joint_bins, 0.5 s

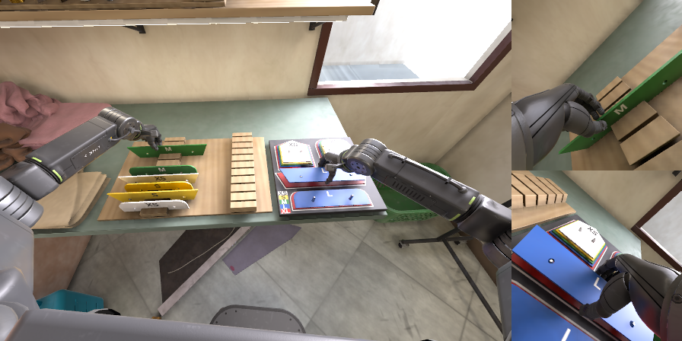R joints 55 50 -70 99 47 -55 46, 563 -194 46, -6 9 -99, 99 16 -4, 54, tips 13 6 105, 17 73 105, 4 73 105, -10 73 102, -23 70 91. L joints 59 55 -66 72 -123 50 -152, 631 408 67, -1 1 -100, -99 -13 0, 8, tips 12 -29 105, 20 -50 105, 5 -50 105, -8 -34 55, -18 -33 50. Torso joints 717. Base. Head 4 51. Camera 130 6 581, 63 5 -78, 8 -100 0

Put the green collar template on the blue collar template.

126 126 128 125 126 130 128 188 128 116 128 128 135 128 128 133 128 128 132 128 128 131 127 127 127 128 127 127 126 128 2 128 127 128 128 132 128 127 129 128 128 128 128 128 128 128 128 128 128 128 128 128
